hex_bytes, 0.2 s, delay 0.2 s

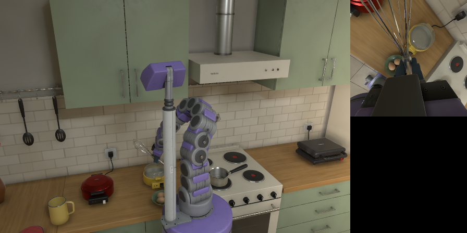R -118 851 1508, -20 90 39, 36 -30 88, 19. Base. Camera 1129, 0 35 94, 100 1 0

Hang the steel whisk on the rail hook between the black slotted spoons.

80D7F7804800800800FFF818AFB800
